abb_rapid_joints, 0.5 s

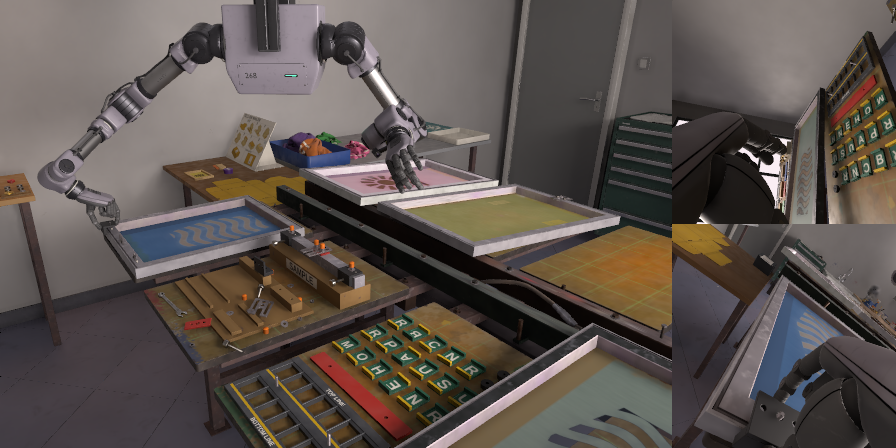R joints -17 55 74 90 -97 -142, 166 -548 48, -5 11 -99, -52 85 12, 23, tips 15 19 124, 23 71 126, 5 45 63, -12 42 56, -28 40 50. L joints -24 35 132 -11 -51 4, 427 413 282, 42 53 -74, -90 36 -26, 96, tips 15 12 123, 26 -105 124, 5 -106 125, -16 -106 122, -40 -102 103. Torso joints 707. Base. Camera 1679 346 668, -93 -9 -36, -10 100 0
T_ROB_R: MoveAbsJ [-17.1,55.5,74.0,90.4,-97.5,-141.5], vmax, fine, tool0;
T_ROB_R: g_MoveTo 23.5;
T_ROB_R: Set_thumb [15.1,19.3,123.8];
T_ROB_R: Set_index [22.6,70.9,125.6];
T_ROB_R: Set_middle [5.0,44.6,63.0];
T_ROB_R: Set_ring [-11.7,42.5,55.7];
T_ROB_R: Set_little [-27.8,40.5,50.3];
T_ROB_L: MoveAbsJ [-23.9,34.9,132.2,-10.6,-51.5,3.7], vmax, fine, tool0;
T_ROB_L: g_MoveTo 96.0;
T_ROB_L: Set_thumb [15.0,12.0,123.1];
T_ROB_L: Set_index [25.9,-105.4,124.4];
T_ROB_L: Set_middle [5.0,-106.2,125.3];
T_ROB_L: Set_ring [-16.1,-106.3,121.7];
T_ROB_L: Set_little [-39.7,-102.0,103.2];
Set_torso [706.8];
Set_base [0.0,0.0,0.0];

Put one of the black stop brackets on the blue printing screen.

T_ROB_R: MoveAbsJ [-14.0,52.7,70.3,86.9,-99.2,-143.4], vmax, fine, tool0;
T_ROB_R: g_MoveTo 8.6;
T_ROB_R: Set_thumb [15.8,27.3,123.2];
T_ROB_R: Set_index [21.6,61.7,123.7];
T_ROB_R: Set_middle [5.0,44.7,63.0];
T_ROB_R: Set_ring [-11.6,42.1,56.0];
T_ROB_R: Set_little [-27.5,40.1,50.7];
T_ROB_L: MoveAbsJ [-23.8,34.8,132.2,-10.5,-51.5,3.6], vmax, fine, tool0;
Set_base [0.0,0.1,0.0];
